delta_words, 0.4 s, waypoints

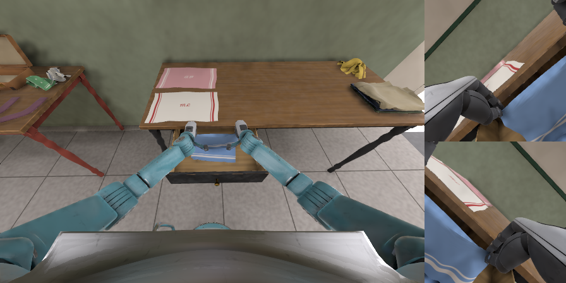R 136 604 487, -1 92 40, -3 -40 92, 0, tips 15 31 124, 21 45 124, 4 43 123. L -99 604 479, -1 91 40, 3 40 -91, 0, tips 14 -42 123, 22 -47 125, 5 -43 123. Base. Head 0 55. Camera 1400, 0 82 57, 100 0 0

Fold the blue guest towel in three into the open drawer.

R left 1 up 5 away 18 tipaway 5t504536483i497478487m502491495 L left 2 up 6 away 19 tipaway 4t506468482i495524486m500508495 B500500500
